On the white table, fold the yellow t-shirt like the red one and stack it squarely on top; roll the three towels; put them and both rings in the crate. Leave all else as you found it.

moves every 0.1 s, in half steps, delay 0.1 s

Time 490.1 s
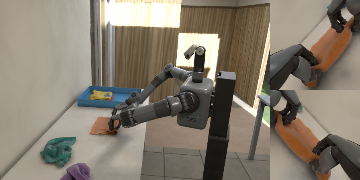C518 R472696671479598500405480478017t517530624i525563625m506564624r486559622e572602703 L470694631480598501592519467012t517467623i525439624m506438624r487444621e496631533

R502496499498502468500t500504499 L497498499497502467500i500502500r500501500
R502496499498502468500t500503500i500498500 L499496498498502468500t500499500
R502498499500502472500 L500498500499502475500
R500496500500500485500 L500500500499500486500
hold
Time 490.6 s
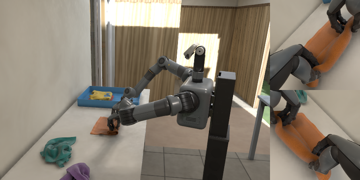C518 R473694671511599499403510480018t517528624i525563625m506563624r486558621e557585689 L470693630510599499593490465013t517469623i525440625m506439624r487445621e495627532

hold
L501500502500500500500
hold
L499502498
Rt500503499
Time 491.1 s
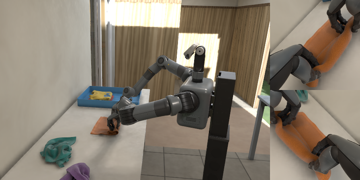C518 R474694671512599499403512480018t517528624i525563625m506563624r486558621e556584688 L470693631513599499593487465012t517468624i525441625m506439624r487445621e495627532

hold
R501502502
hold
hold
hold
R500498500499502486500e489502489 L500500500499502487500
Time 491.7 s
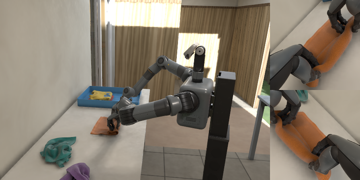C518 R474694672512599499403512480018t517528624i525563625m506563624r486557621e556585688 L470693630513599499593488465012t517468624i525441625m506439624r487445621e495627532

R500498500498502473500 L497500499498502473500
R496502501498502467500e466514468 L489502500498502467500
R489504500496502467500 L486504501496502467500
R488506503496502467500e464540469 L484504504496502467500
R489506504498502467500e464552469 L484504504496502469500m500499501
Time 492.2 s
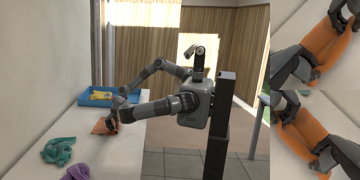C518 R473694672533594496407532481018t517528624i525563625m506563624r487557621e550588682 L469693630534594496587467464011t517468623i525442624m506440623r487446621e495625534

R488506503498502467500e464566469 L484508502496502469500
R488506503496502467500e470576467 L484508502496502469500
R491508504496502474500 L486508501497502471500r500500501
R491508506497502477500 L487510501497502477500m500497502
R493506505498500479500m500500501 L489510500499500481500
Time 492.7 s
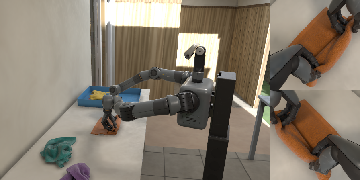C518 R471695672558581493420556482018t516528624i525562625m506562624r487557621e541605674 L467693631559581493574443464009t517468624i524443624m506443623r487447620e495626543

R493506505499500492500i500499500m500501501r500501501e498578479 L489508500499500492500i500498501r500497501
R489504504501500508500i500501500r500504501e507498512 L486506501499500509500i500497501r500495501
R485500506503500518500t500498499i501507500m500506500r499509500e513452533 L486506503501500519500t500504500i501492501m500490502r499489500
R486496503504500520500t500499500i500505500m500504500r499509500e515452537 L488504503502500521500t500505500i501490500m500490501r499491500e497492482
R486496503504500520500t500497500i501506500m500505500r499509500e516464535 L487502501501500519500r499489500
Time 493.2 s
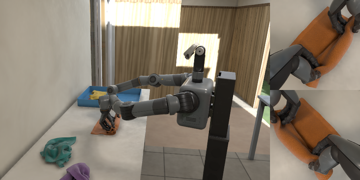C518 R469695673560580492420558482020t517527624i525564625m506565625r486560621e541614672 L464693632560580492573442463011t517469624i524442624m506442623r487444621e495626546

R486498501503500518500t500498500e515470526 L487502501502500516500t500503500i501489501m500490502r499489500
R487498501501500514500t500495499i500505500m500505500r499506500e511478517 L487502501502500516500t500503500i501490501m500490502r499487500
R490498502501500513500t500495499e508484514 L488500503501500514500t500504500i501489501m500489501r499487500
R488496503501500513500t500494499i500504500m500504500r500504500e507486512 L488498503501500514500t500504500i501492500m500491500r500495501
R486496503501500514500t500496500i500502500 L486496503502500516500t500504500i501493500m500491500
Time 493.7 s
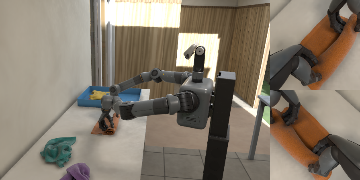C518 R465695673547588494413546483034t517521623i526572625m506572625r485572621e544607679 L460693632547588494581454462031t517476624i526427625m506428625r485426620e494624543

R486496503502500516500t500492500i501505500m500505500r500505500 L486496501502500516500t500505500i500497500m500492500r500500501
R486494501502500516500t500496500i500502500m500502500r500502500 L484494502502500516500t500503500i500501500m500498500
R484494502501500514500t500492500i501506500m500506500r499506500 L486496503501500514500t500507500i500498500m500499500r500495500
R484494504501500514500t499497500i500501500m500501500r500502500 L486496503501500514500t500503500i500501500m500503500r500498500
R489490504501500514500i500504500m500504500r500504500 L489488504503500514500t500505500i500497500m500499500r500496500
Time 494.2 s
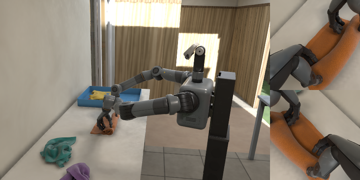C518 R461693674534594496407533484048t517513623i526577625m506577625r485577621e547604682 L456692633534594495586467462045t517482624i526422625m506420625r485423621e494624541

R495478504502500516500t500502501 L495478504502498516500m500499500
R501472502503498518500 L501472502503498518500i500498500m500499500
R503468501502498521500t500502500r500501500 L505470502503498518500
R501468502501498519500 L505470502501500519500
R500470504503498518500i500501500m500501500r500501500 L501470504501500519500e497484493
